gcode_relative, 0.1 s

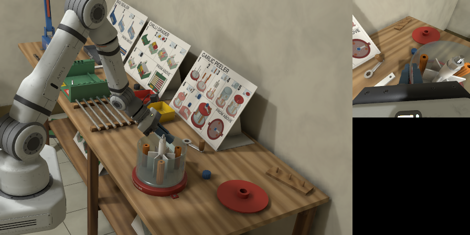R 561 131 124, 70 -40 -59, -49 -87 1, 7. Camera 57 -1136 933, 34 82 -47, 94 -33 9

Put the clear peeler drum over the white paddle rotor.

G91 G1 X-0.3 Y0.1 Z-2.3 A0.0 B0.0 C0.0 S0.2
